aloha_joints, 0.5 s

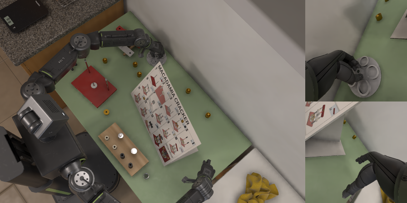R joints 78 76 -84 84 105 -50 -29, 544 -429 81, 0 1 -100, 87 50 1, 81, tips 13 -11 103, 19 87 105, 5 90 105, -8 34 55, -17 33 50. L joints 81 31 -95 50 99 -41 -15, 704 211 24, 0 0 -100, -87 50 0, 14, tips 13 -25 104, 20 -52 105, 5 -52 105, -8 -33 54, -18 -33 49. Torso joints 647. Base. Camera 208 -412 1550, 21 25 -94, 85 -53 4
[1.421, 0.533, -1.661, 0.876, 1.734, -0.723, -0.260, 0.18, 0.013, -0.025, 0.104, 0.020, -0.052, 0.105, 0.005, -0.052, 0.105, -0.008, -0.033, 0.054, -0.018, -0.033, 0.049, 1.363, 1.324, -1.465, 1.469, 1.829, -0.873, -0.500, 1.00, 0.013, -0.011, 0.103, 0.019, 0.087, 0.105, 0.005, 0.090, 0.105, -0.008, 0.034, 0.055, -0.017, 0.033, 0.050, 0.647, 0.000, 0.000, 0.000]

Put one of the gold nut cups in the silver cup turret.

[1.552, 0.669, -1.718, 1.132, 1.735, -0.778, -0.186, 0.00, 0.015, -0.046, 0.096, 0.018, -0.041, 0.101, 0.004, -0.041, 0.100, -0.008, -0.033, 0.050, -0.017, -0.033, 0.046, 1.364, 1.327, -1.465, 1.473, 1.828, -0.874, -0.499, 1.00, 0.013, -0.011, 0.104, 0.020, 0.089, 0.105, 0.006, 0.090, 0.105, -0.008, 0.034, 0.055, -0.017, 0.033, 0.050, 0.647, 0.000, 0.000, 0.000]
